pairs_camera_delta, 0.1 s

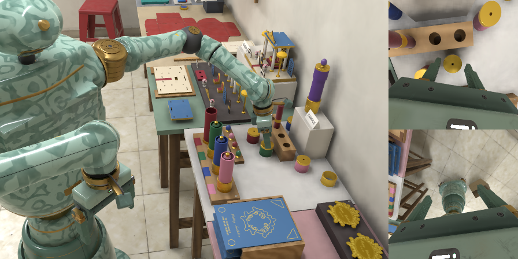R -180 188 816, -4 79 61, -62 46 -63, 110. L 265 35 1394, 23 80 56, -18 60 -78, 58. Base. Camera 941, 4 -79 -61

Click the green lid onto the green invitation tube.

R: position x=+0 y=+0 z=+0 | L: position x=+0 y=+20 z=+16 | base forward=+0 left=+0 turn_left=+0.0
